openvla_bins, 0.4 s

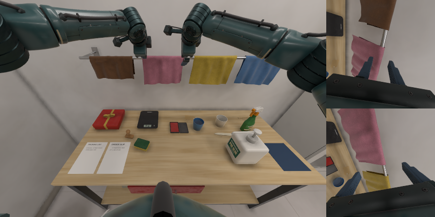R 99 -277 525, -1 -11 99, -1 -99 -11, 110. L -94 -285 544, 0 -10 99, 1 -99 -10, 40. Base. Head 0 38. Camera 1427, 0 -79 -62

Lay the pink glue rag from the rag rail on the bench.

128 127 135 128 128 128 148 128 127 133 128 128 128 71 128 128 128 128 128
